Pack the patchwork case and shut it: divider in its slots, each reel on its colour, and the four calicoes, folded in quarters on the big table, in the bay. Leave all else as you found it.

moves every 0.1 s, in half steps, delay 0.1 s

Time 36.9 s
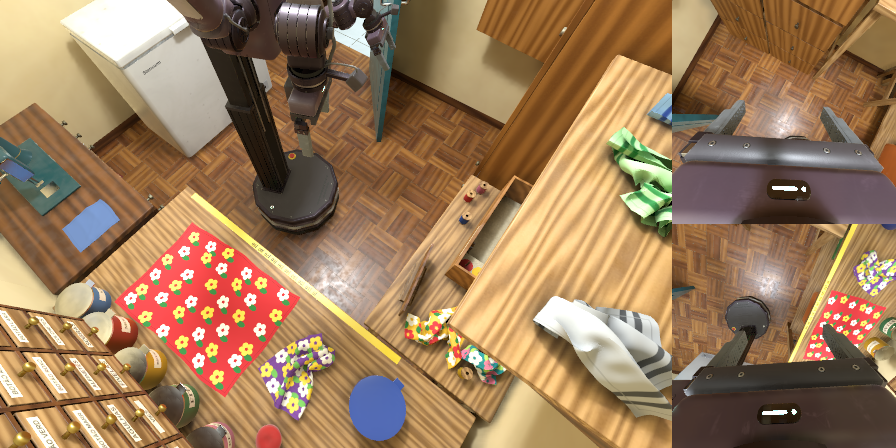C566 R481627363500600500474500403110e415560401 L540707521550586486473500404110e445694572

hold
hold
hold
hold
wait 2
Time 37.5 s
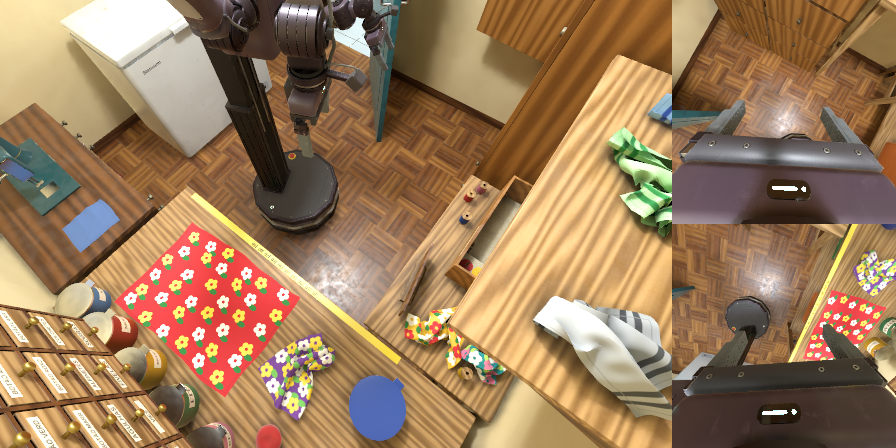C566 R481627363500600500474500403110e415560401 L540708522548586487474500403110e444694572

L496498505
hold
hold
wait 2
R498502499
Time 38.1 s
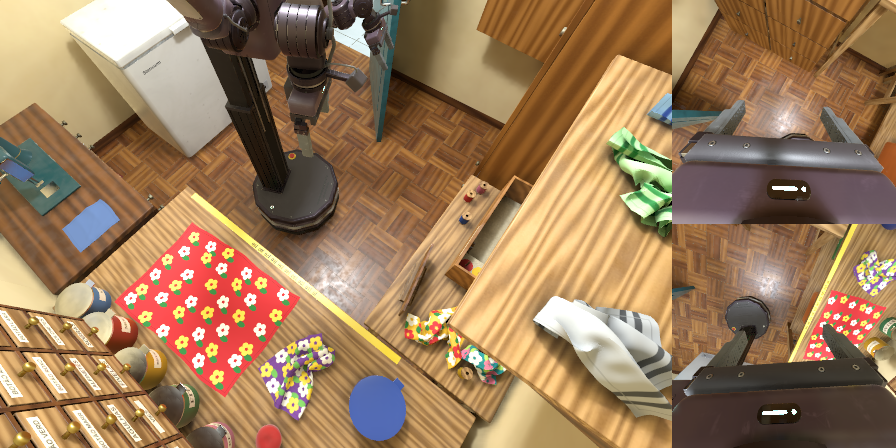C566 R481627363500600500474500403110e415560401 L539708522548586487474500403110e443694572

R499512496
R500522492499500498500
R502532486
R505542483499498496500
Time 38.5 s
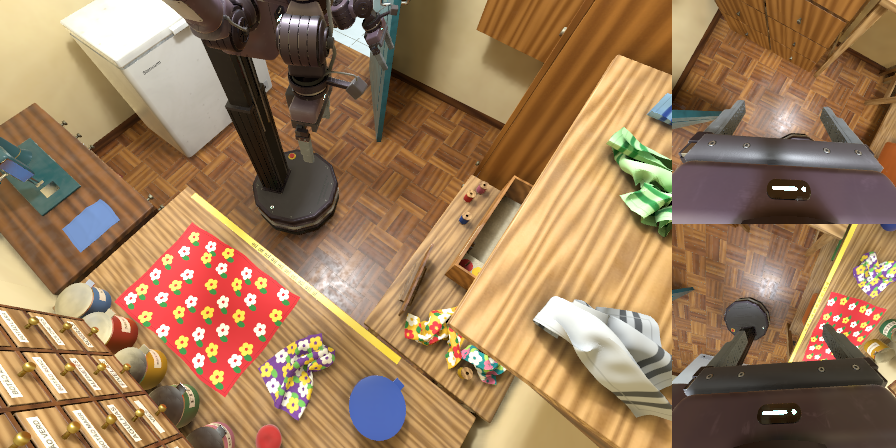C566 R481630361501600500474500403110e415562399 L539708522548586487474500403110e443694572

R509554482500498494500
R513564483500500494500
R517574484500500492500e496536463
R524582488501500488500e492544462
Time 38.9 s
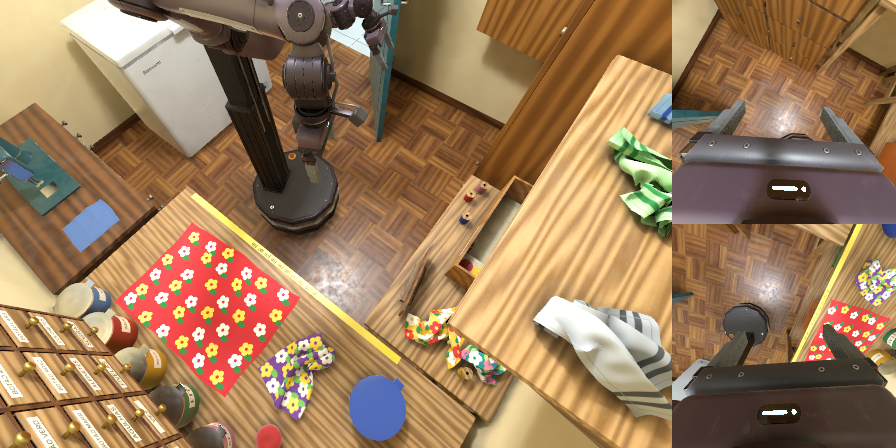C566 R484644357505600500475501403110e413568392 L539708522548586487474500403110e443694572

R529588494502502484500e489554457
R537594502502504480500e488562455
R545598511503506476500e488568455
R552598521505506474500
